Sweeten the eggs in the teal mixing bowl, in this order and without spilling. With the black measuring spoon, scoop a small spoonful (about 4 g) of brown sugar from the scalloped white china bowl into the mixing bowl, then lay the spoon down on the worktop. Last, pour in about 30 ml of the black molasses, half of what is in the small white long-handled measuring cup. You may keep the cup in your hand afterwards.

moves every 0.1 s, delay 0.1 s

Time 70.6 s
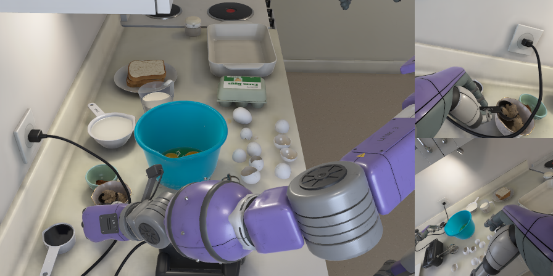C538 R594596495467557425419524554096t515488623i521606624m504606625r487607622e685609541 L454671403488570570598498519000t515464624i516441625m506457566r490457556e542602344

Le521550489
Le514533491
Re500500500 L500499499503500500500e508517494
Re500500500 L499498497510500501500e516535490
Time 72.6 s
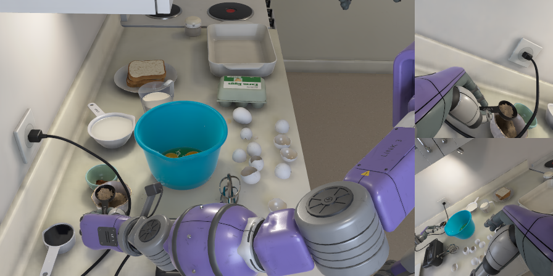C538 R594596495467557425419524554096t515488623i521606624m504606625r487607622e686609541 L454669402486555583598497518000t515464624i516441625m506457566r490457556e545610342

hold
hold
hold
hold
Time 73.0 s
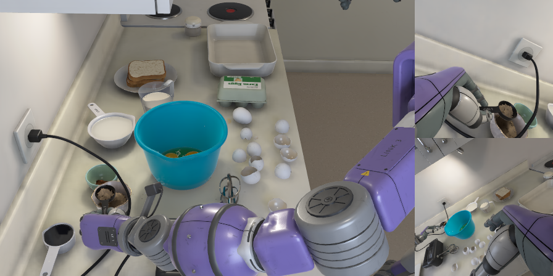C538 R594596495467557425419524554096t515488623i521606624m504606625r487607622e686609541 L454669402486555583598497518000t515464624i516441625m506457566r490457556e545610342

hold
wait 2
Le497494502
hold
Le497494502
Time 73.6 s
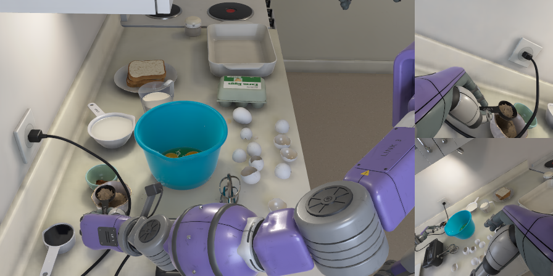C538 R594596495467557425419524554096t515488623i521606624m504606625r487607622e686609541 L454669402486555583598497518000t515464624i516441625m506457566r490457556e545609342

hold
Le498494502
hold
hold
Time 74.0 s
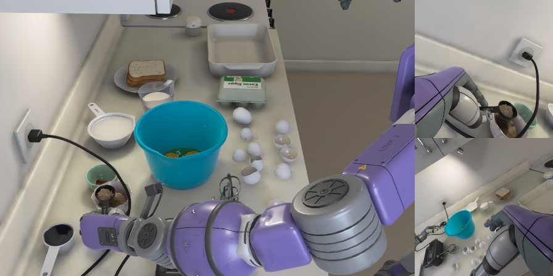C538 R594596495467557425419524554096t515488623i521606624m504606625r487607622e686609541 L454669402486555583598497518000t515464624i516441625m506457566r490457556e544607343

Le499496502
hold
hold
Le498498502
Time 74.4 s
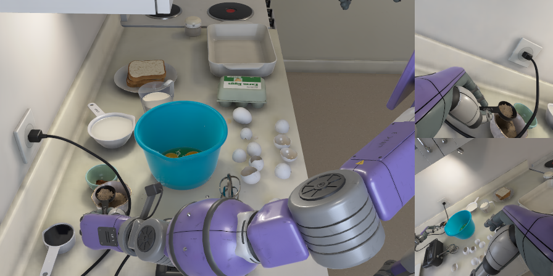C538 R594596495467557425419524554096t515488623i521606624m504606625r487607622e686609541 L453669402486555583598498518000t515464624i516441625m506457566r490457556e543605343

hold
hold
L502497501
L504493503
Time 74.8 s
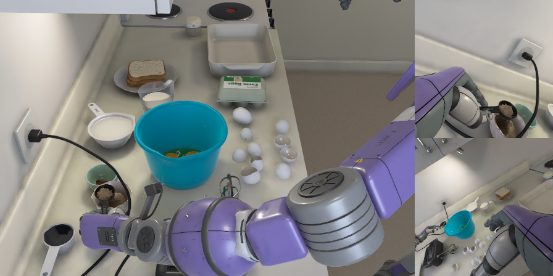C538 R594596495467557425419524554096t515488623i521606624m504606625r487607622e686609541 L453669402486555583598497518000t515464624i516441625m506457566r490457556e543604343

L507487505498500500500
Re500501500 L510482507e506483493
L512476509497501500500e508483490
L513475510e511486489
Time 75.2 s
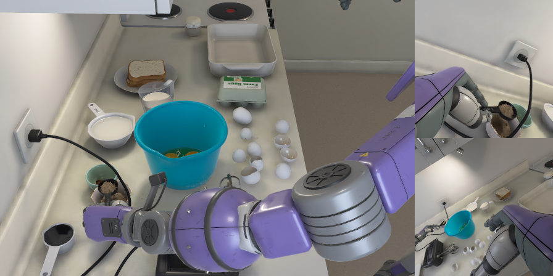C538 R594596495467557425419524554096t515488623i521606624m504606625r487607622e686609541 L456664404486556582598498519000t515464624i516441625m506457566r490457556e544600342

Re500500499 L514477509497501499500e513492488
Re499503501 L514482509497501499500e513500488
L510480509498500500500e512503488
L510483509498501500500
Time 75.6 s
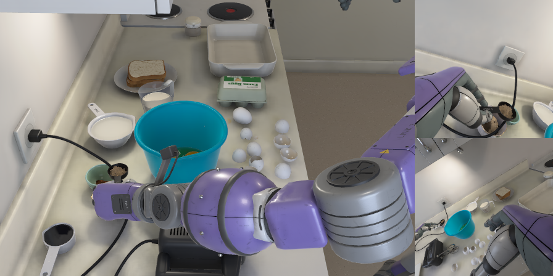C538 R594596495467557425419524554096t515488623i521606624m504606625r487607622e686609541 L461655407487559579598498518000t515464624i516441625m506457566r490457556e549596337

L511482511498501500500
L514478516496501500500
L517474523495501500500
L519479527494501500500
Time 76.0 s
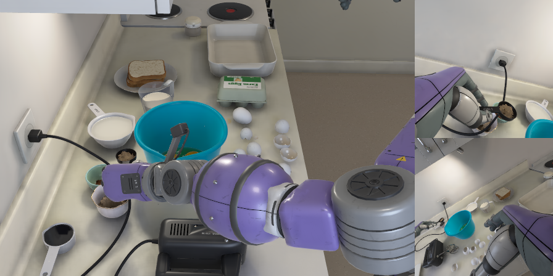C538 R594596495467557425419524554096t515488623i521606624m504606625r487607622e686609541 L467646413488563576599499517000t515464624i516441625m506457566r490457556e552596334

L520486528494501499500
L520492528494501499500
L520497527492502499500
L519499527490502500500
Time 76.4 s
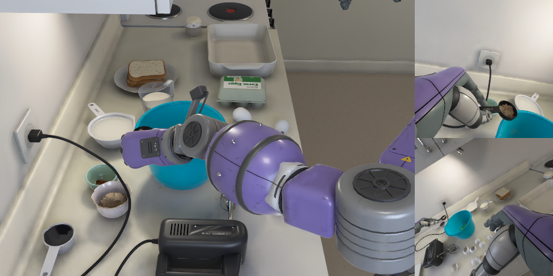C538 R594596495467557425419524554096t515488623i521606624m504606625r487607622e686609541 L475641424489570570599499516000t515464624i516441625m506457566r490457556e550596336

L516500524488503500500
L514497521485503499500
L512495519482503498500
L512493519481504498500
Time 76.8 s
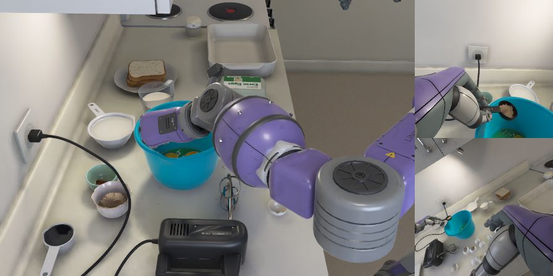C538 R594596495467557425419524554096t515488623i521606624m504606625r487607622e686609541 L482641433492582556599501512000t515464624i516441625m506457566r490457556e543598342

L510493519480504499500
L509493518480504499500
L508493518480504499500
L507493517480504500500e478497536
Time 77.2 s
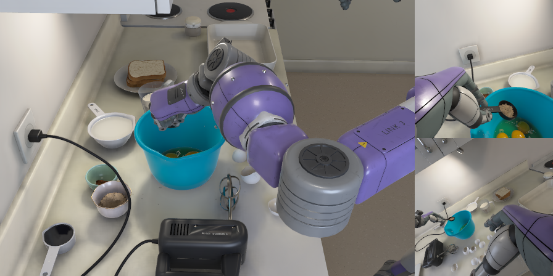C538 R594596495467557425419524554096t515488623i521606624m504606625r487607622e686609541 L486639439495593535600502507000t515464624i516441625m506457566r490457556e536599351

L506494516480504500500
L504494514481503500500
L504494514480503500500
L503495513481503501500
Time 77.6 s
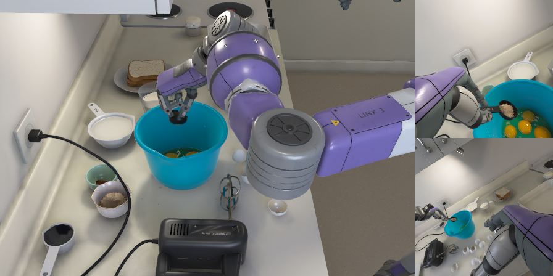C538 R594596495467557425419524554096t515488623i521606624m504606625r487607622e686609541 L488636444497600508600503501000t515464624i516441625m506457566r490457556e528598366

L502495513481504501500
L502496513481504502500
L502497513480504502500
L502498513480504502500e496489537
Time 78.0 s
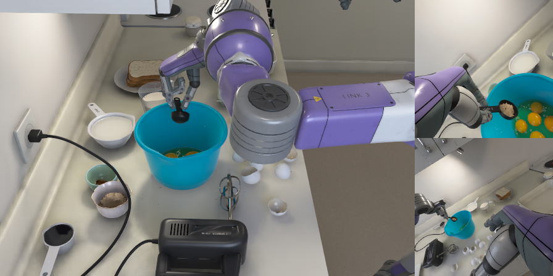C538 R594596495467557425419524554096t515488623i521606624m504606625r487607622e686609541 L489634449494597477600505494000t515464624i516441625m506457566r490457556e523595385

L502498512481504502500e498483535
L502499512481504503500e501477535
L502501511480503503500e502480536
L502499512480503503500e505478537
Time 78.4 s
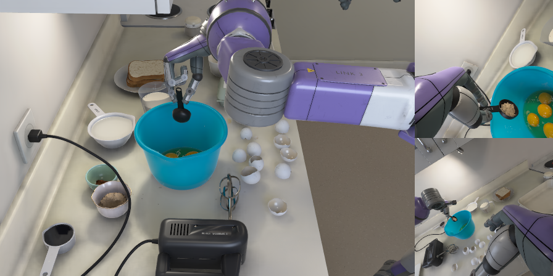C538 R594596495467557425420525554096t515488623i521606624m504606625r487607622e686609541 L490634452490589455599505488000t515464624i516441625m506457566r490457556e523589396

L503503511480504503500e507481537
L502501511481504504500e510480537
L503503511481504504500e512483538
L503505510481504504500e511492537
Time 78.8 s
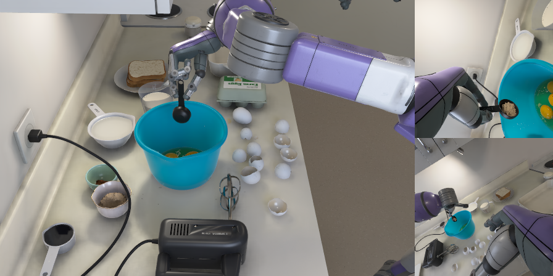C538 R594595495467557425419524554096t515488623i521606624m504606625r487607622e686609541 L490633456483572433598506482000t515464624i516441625m506457566r490457556e526581411

L503505510481504504500e510500533
L503506509481504504500e510506532
L504506509481504505500
L504506509482503505500
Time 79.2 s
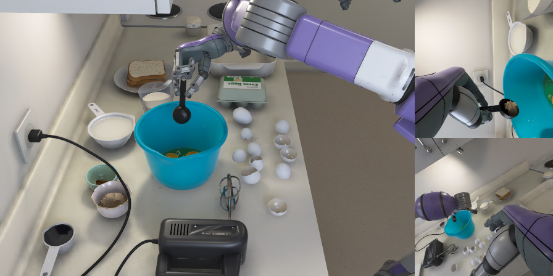C538 R594596495467557425419524554096t515488623i521606624m504606625r487607622e686609541 L491634459476550417597505475000t515464624i516441625m506457566r490457556e530580425

L503507508482503505500
L502505507485503504500
L502504505488503503500
L502503503492502502500
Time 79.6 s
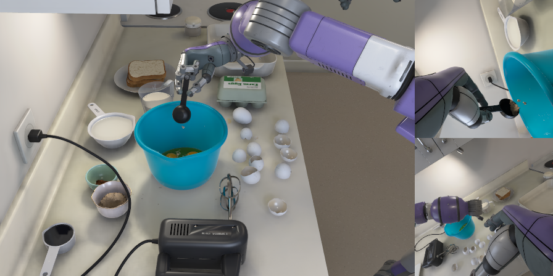C538 R594596495467557425419524554096t515488623i521606624m504606625r487607622e686609541 L492636463469524408595505469000t515464624i516441625m506457566r490457556e535585437

L501502502495501501500
hold
hold
hold
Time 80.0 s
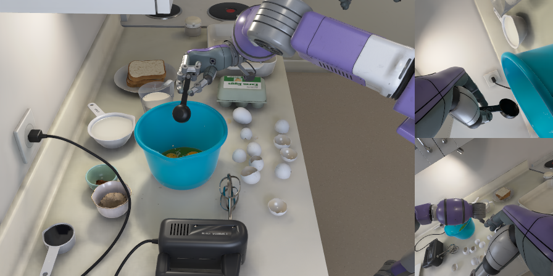C538 R594596495467557425419524554096t515488623i521606624m504606625r487607622e686609541 L493636463467518407594504467000t515464624i516441625m506457566r490457556e536586438

hold
hold
hold
hold
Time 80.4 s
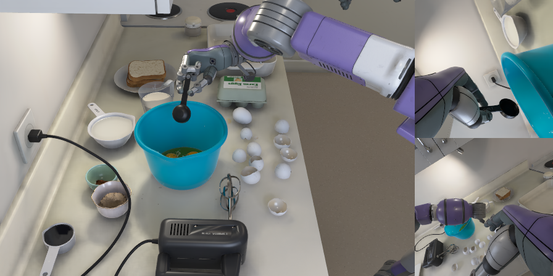C538 R594596495467557425419524554096t515488623i521606624m504606625r487607622e686609541 L493636463467518407594504467000t515464624i516441625m506457566r490457556e536586438

hold
hold
hold
hold
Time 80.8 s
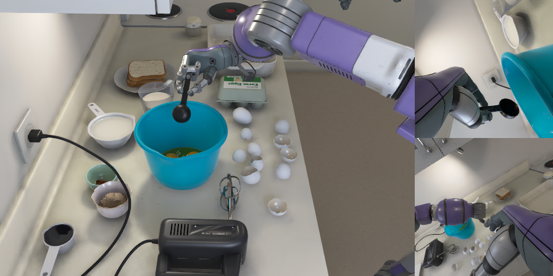C538 R594596495467557425419524554096t515488623i521606624m504606625r487607622e686609541 L493636463467518407594504467000t515464624i516441625m506457566r490457556e536586438

hold
hold
hold
hold
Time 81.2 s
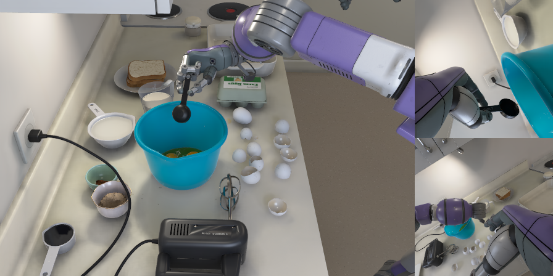C538 R594596495467557425419524554096t515488623i521606624m504606625r487607622e686609541 L493636463467518407594504467000t515464624i516441625m506457566r490457556e536586438

hold
hold
hold
hold
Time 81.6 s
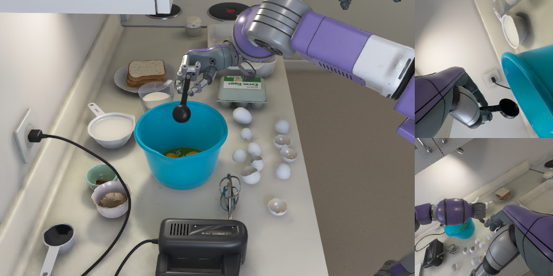C538 R594596495467557425419524554096t515488623i521606624m504606625r487607622e686609541 L493636463467518407594504467000t515464624i516441625m506457566r490457556e536586438

hold
hold
hold
hold
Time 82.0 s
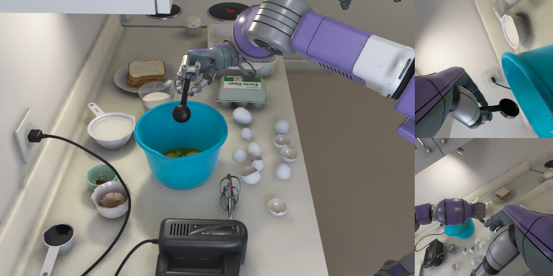C538 R594596495467557425419524554096t515488623i521606624m504606625r487607622e686609541 L493636463467518407594504467000t515464624i516441625m506457566r490457556e536586438

hold
hold
hold
hold
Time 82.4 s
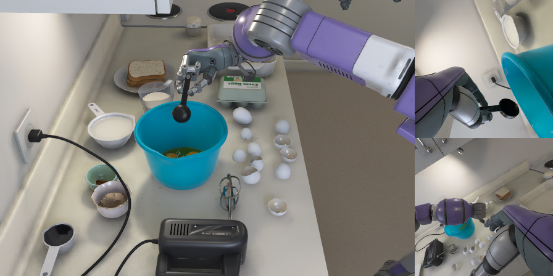C538 R594596495467557425419524554096t515488623i521606624m504606625r487607622e686609541 L493636463467518407594504467000t515464624i516441625m506457566r490457556e536586438

hold
hold
hold
hold
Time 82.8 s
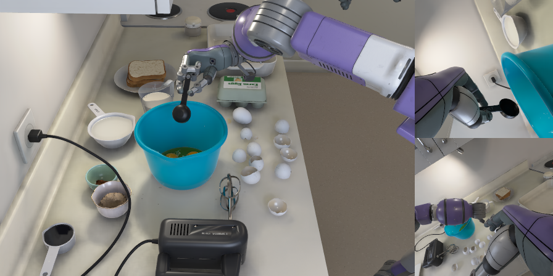C538 R594596495467557425419524554096t515488623i521606624m504606625r487607622e686609541 L493636463467518407594504467000t515464624i516441625m506457566r490457556e536586438

hold
hold
hold
L498498493502500499500m500501501
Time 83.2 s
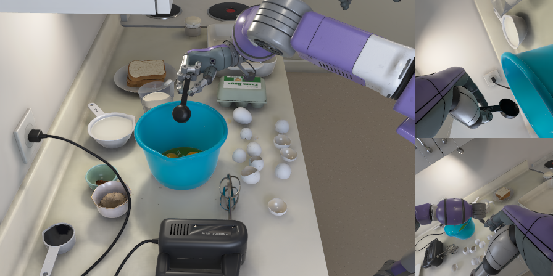C538 R594596495467557425419524554096t515488623i521606624m504606625r487607622e686609541 L493636463467518407594504467000t515464624i516441625m506457566r490457556e536586438

L495495485506500498500t501492497i501508497
L490490473511501496500
L487488463515501494500
L486489457518501493500t501492498m500501501
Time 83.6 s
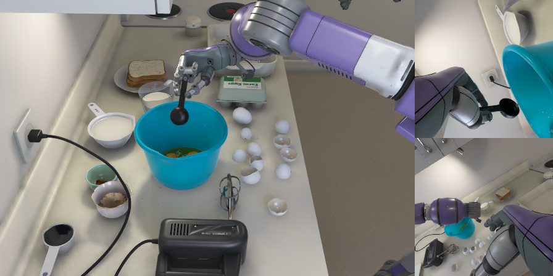C538 R594596495467557425419524554096t515488623i521606624m504606625r487607622e686609541 L490634456467529410594504467000t515464624i516441625m506458567r490457556e530579425

L485492456519501493500
L484497458519501493500
L483500458519500493500
L482503457520500493500
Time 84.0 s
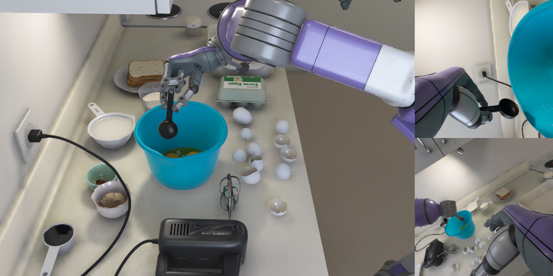C538 R594596495467556425419524554096t515488623i521606624m504606625r487607622e686609541 L484632439470555422594503466000t515464624i516441625m506459568r490457556e526574396

L483503458519501493500e504517427
L485505459520501493500e509526428
L489509463519501493500e513528438
L496517473519501493500e515528450
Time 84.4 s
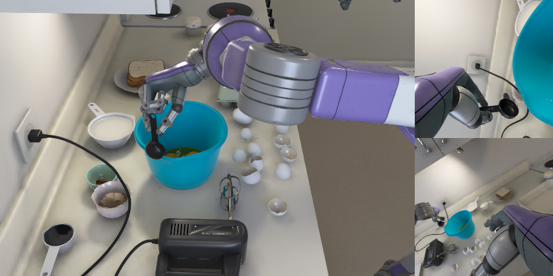C538 R594596495467557425419524554096t515488623i521606624m504606625r487607622e686609541 L478635425475575438594503466000t515464624i516441625m506459568r490457556e528580374

L503527483519501493500
L508531490519501494500
L511535493519501493500
L512536494519501493500
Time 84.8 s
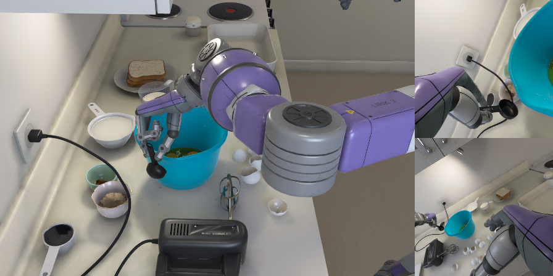C538 R594596495467557425419524554096t515488623i521606624m504606625r487607622e686609541 L479646417483592464594503465000t515464624i516441625m506459568r490457556e535593353

L512536495518501494500
L510536496515501495500
L507534498511501496500
L503532498
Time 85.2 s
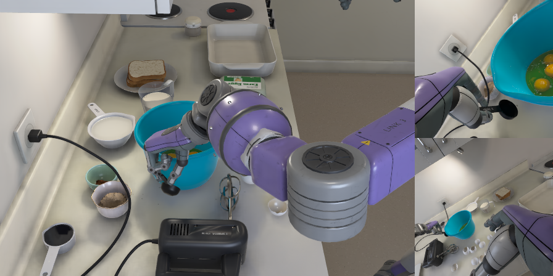C538 R594596495467557425419524554096t515488623i521606624m504606625r487607622e686609541 L484661416491599487593504465000t515464624i516441625m506459568r490457556e541598345

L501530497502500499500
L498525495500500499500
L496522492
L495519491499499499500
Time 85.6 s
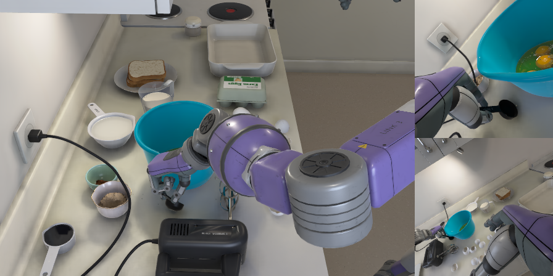C538 R594596495467557425419524554096t515488623i521606624m504606625r487607622e686609541 L484673414493599490594503465000t516462623i516444624m506459568r490457556e540599346

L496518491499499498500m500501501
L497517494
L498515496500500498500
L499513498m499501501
